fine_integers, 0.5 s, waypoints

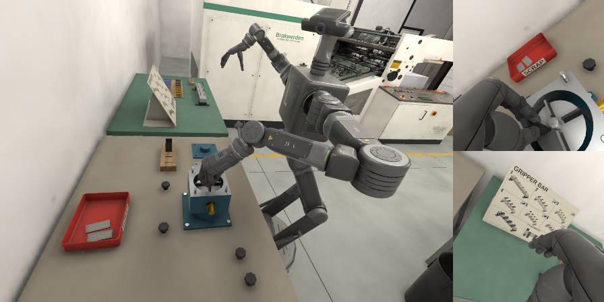R 331 -385 366, 0 0 -100, 100 0 0, 96, tips 15 -12 123, 21 106 124, 4 106 125, -13 107 122, -28 104 102. L 377 403 163, 6 -1 -100, -96 -26 -6, 0, tips 15 -39 124, 24 -53 126, 7 -54 125, -10 -43 56, -22 -42 51. Base. Camera 373 945 641, -5 -84 -54, -99 -2 13
33077,-38471,36577,22213,22213,-15,9600,1496,-1205,12306,2111,10565,12424,395,10632,12532,-1254,10668,12163,-2815,10435,10223,37686,40302,16346,-24721,18866,-798,0,1538,-3906,12426,2377,-5268,12614,665,-5371,12503,-992,-4321,5564,-2212,-4217,5054,0,0,0

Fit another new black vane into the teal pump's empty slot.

33079,-38460,36581,22211,22210,-17,9600,1492,-1201,12307,2112,10562,12425,393,10631,12533,-1256,10666,12164,-2816,10434,10224,37689,40294,13962,-24762,18886,-1052,0,1587,-4655,12176,2326,-4815,12413,615,-5121,12352,-1002,-4343,5556,-2177,-4219,5046,-5,-5,0
